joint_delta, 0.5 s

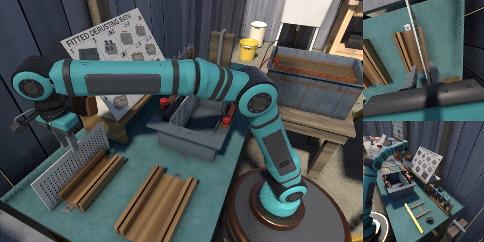R joints -41 24 61 0 95 124, 685 537 154, 0 -1 -100, 99 12 0, 29. Base. Camera 164 759 639, 39 -65 -65, -86 -52 0

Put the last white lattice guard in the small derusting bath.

R501495534500471500500
